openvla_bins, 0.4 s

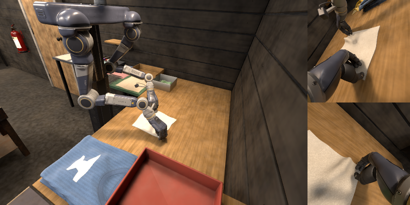R 40 203 876, -1 84 54, 88 26 -39, 10, tips 16 36 123, 21 60 124, 4 62 125, -13 58 122, -28 60 110. L -28 49 1098, -3 85 52, -29 -51 81, 22, tips 15 -28 124, 21 -65 126, 4 -65 125, -13 -66 121, -28 -68 110. Base. Camera 1469, 5 -83 -55

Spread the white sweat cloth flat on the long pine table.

128 128 128 128 129 128 27 128 125 129 128 129 128 128 127 128 128 127 128 128 127 128 128 124 124 128 128 128 79 128 132 128 128 125 127 128 125 128 128 126 128 128 126 128 128 128 128
